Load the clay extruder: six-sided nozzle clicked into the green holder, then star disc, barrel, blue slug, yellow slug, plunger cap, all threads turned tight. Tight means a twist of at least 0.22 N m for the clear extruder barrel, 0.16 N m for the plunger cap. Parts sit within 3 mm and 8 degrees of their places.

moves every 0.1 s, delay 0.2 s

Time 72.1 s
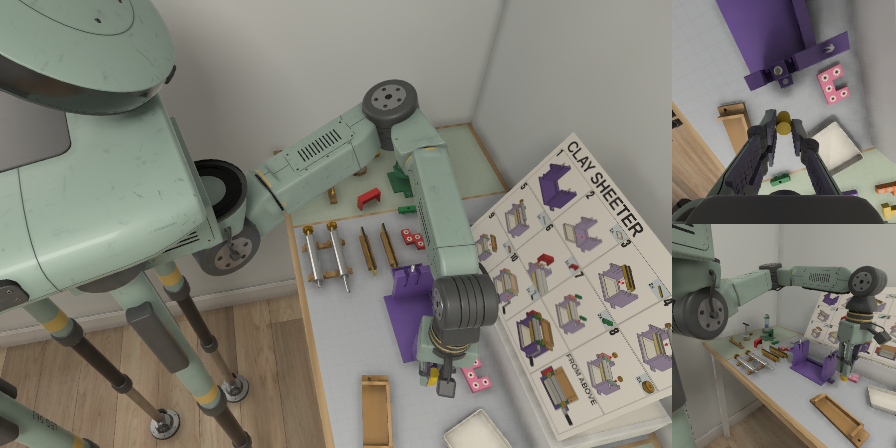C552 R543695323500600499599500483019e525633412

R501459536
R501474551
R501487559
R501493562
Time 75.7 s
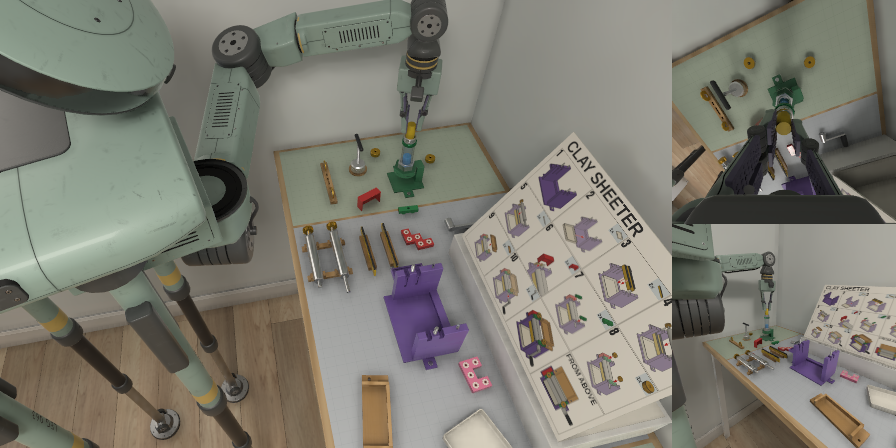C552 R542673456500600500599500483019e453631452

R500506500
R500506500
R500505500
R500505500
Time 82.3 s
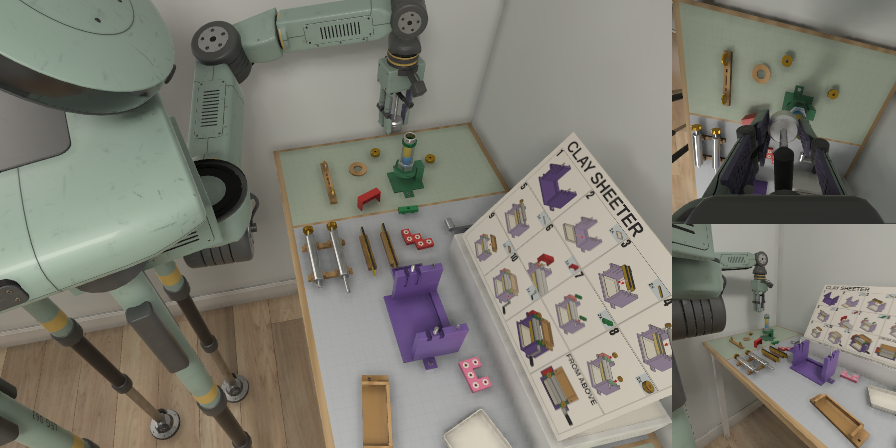C552 R536672457499600499590501543036e448627451

R509509497500496499500
R503508499
hold
R500500500
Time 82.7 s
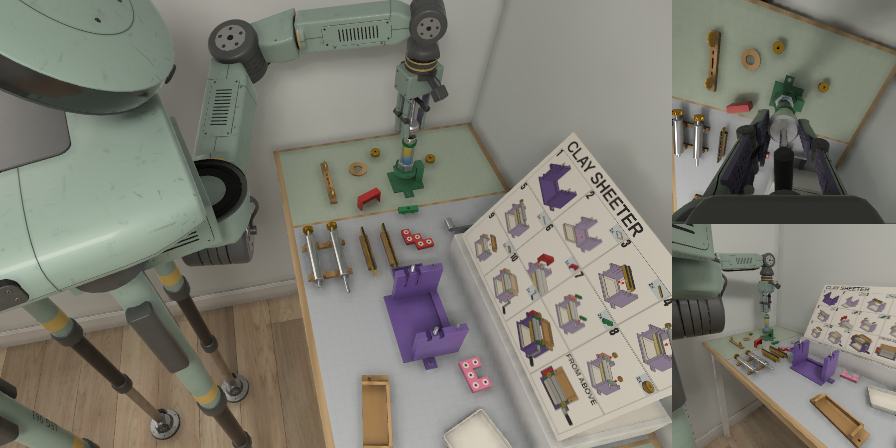C552 R542675456500600500588500548036e452628451

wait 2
R500501499
R501503499
R501505499
R500505500
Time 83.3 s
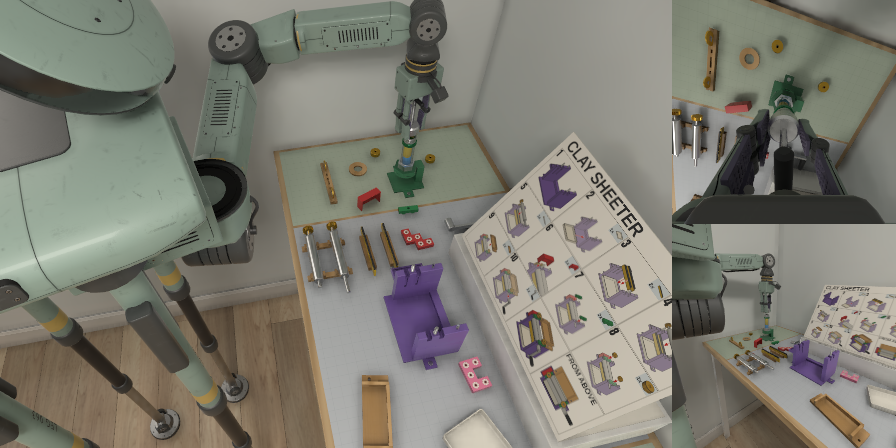C552 R542675456501600500588500548036e452628451

R499505500
R500505500
R500506500
R500506500
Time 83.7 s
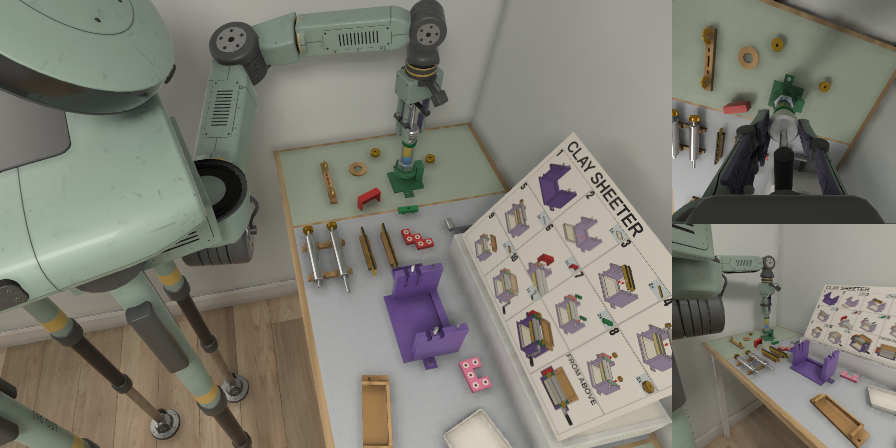C552 R542677455500600500588500548036e452629452

R500505500
R500504500
hold
hold
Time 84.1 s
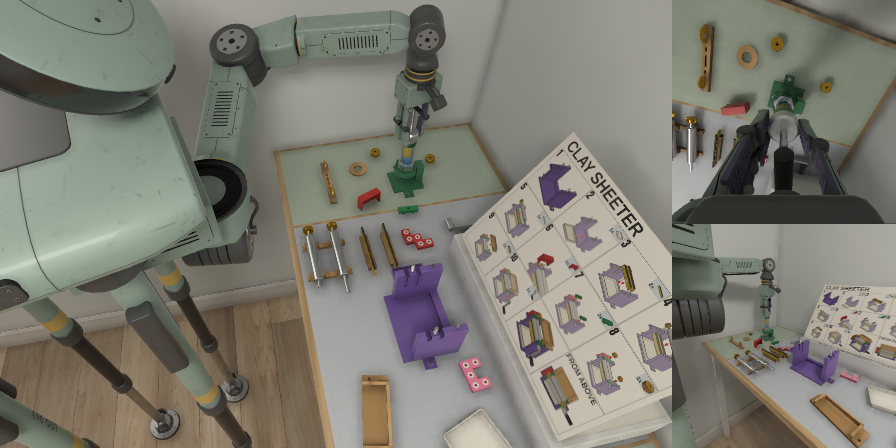C552 R542680455501600500588500548036e452630452

R500501500500522501500
R499501500500544501500
R499501500500553500500
R499501500500554500500
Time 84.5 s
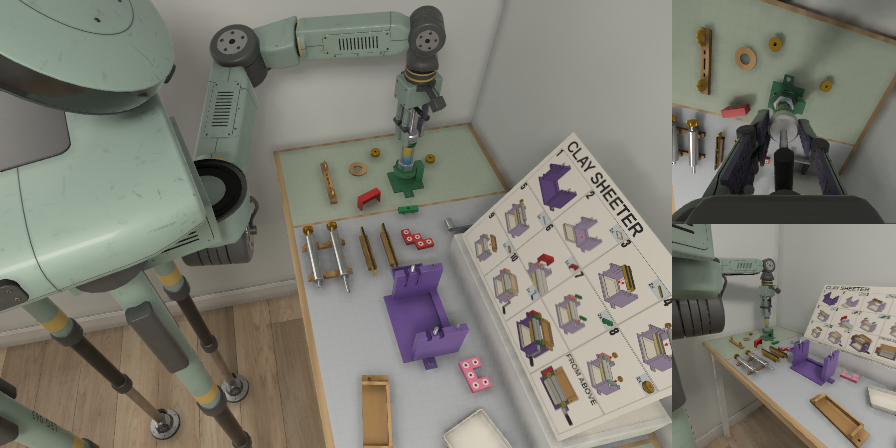C552 R542680455500600500593500537036e452631452

R499501500500553501500
R499501500500554501500e501505501
R499501500500554500500e499495499
R499500500500550500500
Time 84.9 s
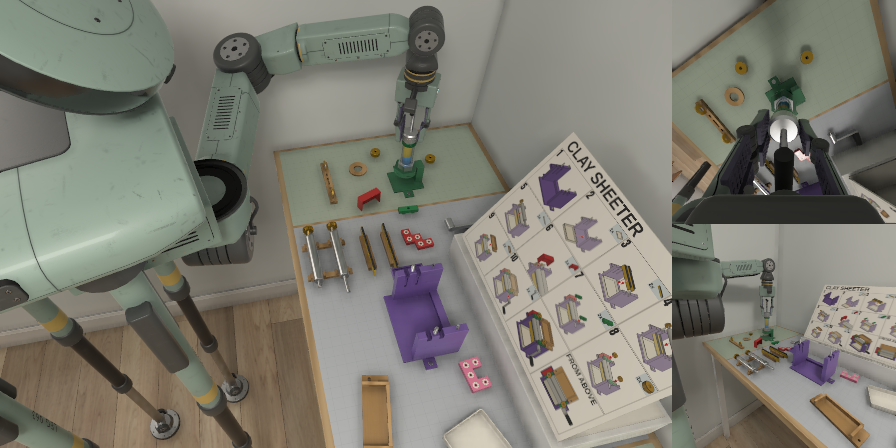C552 R542680455500600500587500451036e453636454

R500499500500531501500
R500497500500512501500
hold
hold
